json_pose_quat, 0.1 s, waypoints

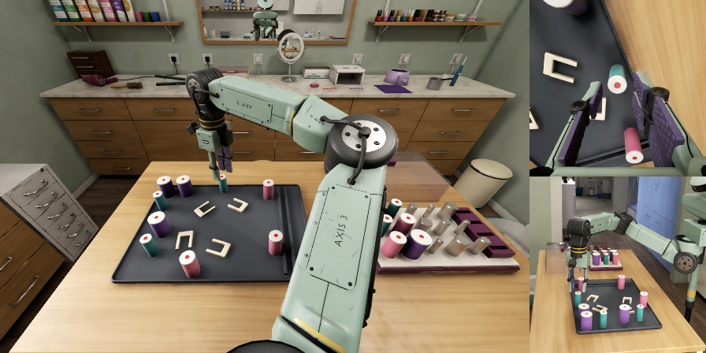R 746 141 91, 0 0 -100, 92 -38 0, 37. Base. Camera 242 1 474, 78 1 -63, 1 -100 0
{"arm": {"position": [0.746, 0.141, 0.091], "rotation": [0.002, 0.832, 0.555, 0.000], "gripper": 0.037}, "base": [0.000, 0.000, 0.000]}

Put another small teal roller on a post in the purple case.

{"arm": {"position": [0.745, 0.142, 0.079]}}
